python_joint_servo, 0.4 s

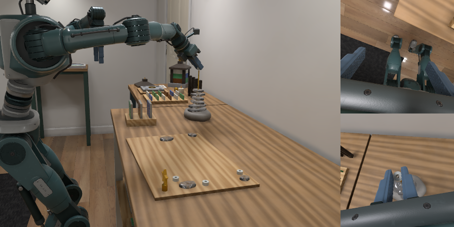R joints 100 23 -97 71 -112 56 47, 701 -99 238, 69 12 -71, 18 -98 1, 16. L joints 102 51 -75 130 -68 103 -97, 309 170 250, 0 0 -100, 0 -100 0, 110. Torso joints 412. Base. Camera 19 -1359 387, 39 89 -25, 92 -39 2
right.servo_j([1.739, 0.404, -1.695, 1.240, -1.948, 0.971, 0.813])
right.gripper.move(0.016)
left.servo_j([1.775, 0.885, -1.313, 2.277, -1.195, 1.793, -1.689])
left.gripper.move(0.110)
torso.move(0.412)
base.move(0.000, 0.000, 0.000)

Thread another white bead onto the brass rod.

right.servo_j([1.709, 0.406, -1.707, 1.248, -1.981, 0.947, 0.839])
right.gripper.move(0.000)
